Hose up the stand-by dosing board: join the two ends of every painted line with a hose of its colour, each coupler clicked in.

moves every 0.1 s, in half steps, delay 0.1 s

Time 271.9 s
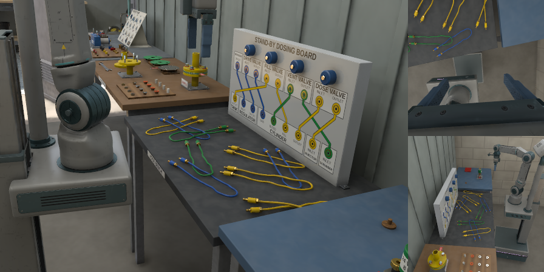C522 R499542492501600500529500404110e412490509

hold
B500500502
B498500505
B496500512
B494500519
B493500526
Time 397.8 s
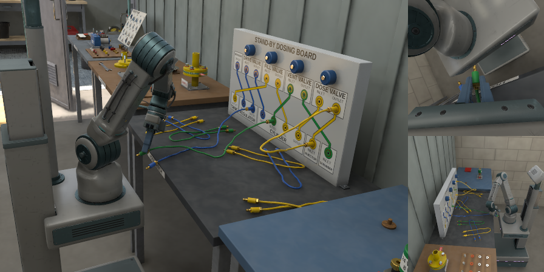C522 R454641570476587458505544589014e466550517

R556420526508534511500
R582440525510536512500e511516472
R598456522514538512500e518518476
R595464519514538510500e521520480
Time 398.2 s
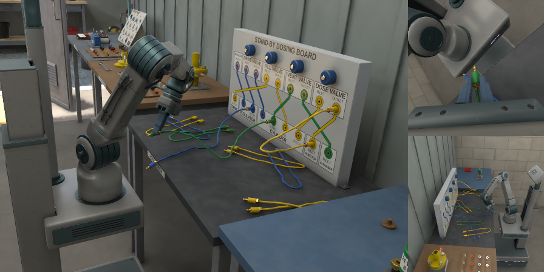C522 R468628575460587472523539589014e468553511

R585466511514538508500e514518477
R574468506513540506500
R566468504513540504500
R557468502511540504500
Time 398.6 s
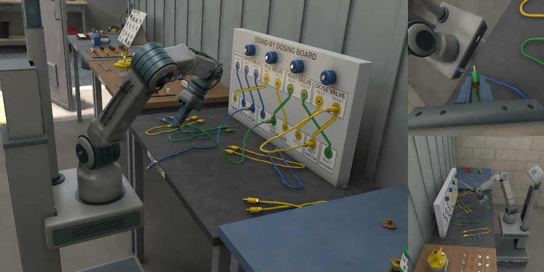C522 R482622577452587490543533584014e469555507

R553468498511540502500
R548468495510540500500
R546468494510540500500
R544470494508540501500
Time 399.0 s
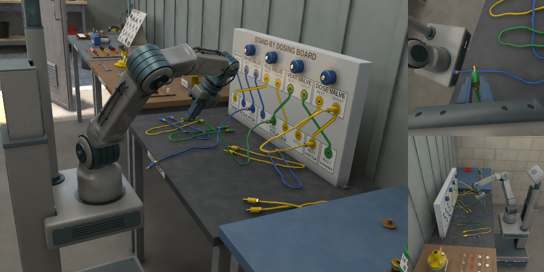C522 R493616576451586511564528571014e467556503

R541470492508542501500
R539470493508542499500
R540470495509542496500
R540472497507540497500
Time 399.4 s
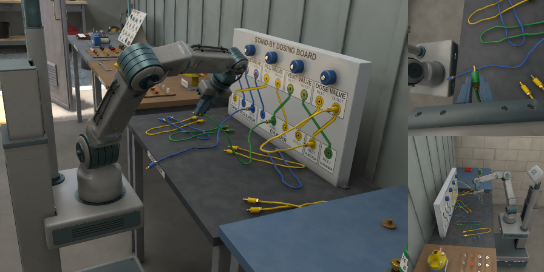C522 R501609574457585529582524551014e462555499

R542474496507540497500
R544476498507540497500
R545476502507542495500
R547476503507542495500
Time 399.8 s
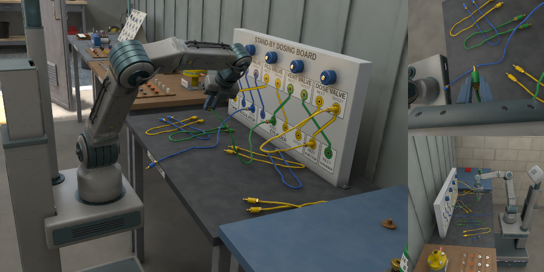C522 R510604574469584544594520528014e457553498

R550476505507542495500
R550478505507540495500
R550480507505540493500
R551480511503542493500
